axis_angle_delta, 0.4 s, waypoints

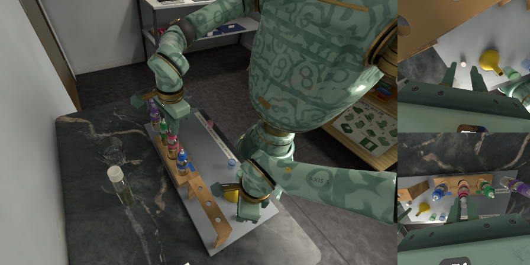R 502 -16 171, 0 0 -100, 19 -98 0, 15. L 414 254 55, 0 0 -100, -63 -78 0, 34. Base. Camera 645 369 607, -35 -57 -74, -88 47 6

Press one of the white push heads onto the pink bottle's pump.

right position: 0.0 0.0 0.0; rotation: -0.02 -0.17 0.99 0.5; gripper: 0.7
left position: 0.0 0.0 0.0
base: 0.0 0.0 0.0
